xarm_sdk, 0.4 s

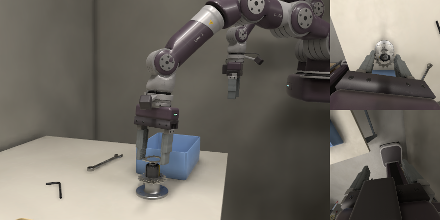R 344 68 207, 0 0 -100, 0 -100 0, 94. L 461 586 92, 3 11 -99, 99 -12 2, 54. Camera 206 1208 308, 34 -93 -15, -94 -35 3
right.set_servo_cartesian([343.5, 68.0, 206.8, 179.9, 0.1, 0.0])
right.set_gripper_position(850)
left.set_servo_cartesian([461.2, 585.6, 92.3, 178.8, -6.6, 83.3])
left.set_gripper_position(490)

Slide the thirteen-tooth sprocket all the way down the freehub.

right.set_servo_cartesian([343.5, 67.5, 206.8, 179.9, 0.1, 0.0])
left.set_servo_cartesian([461.2, 587.2, 83.9, 178.9, -7.0, 83.1])
left.set_gripper_position(399)
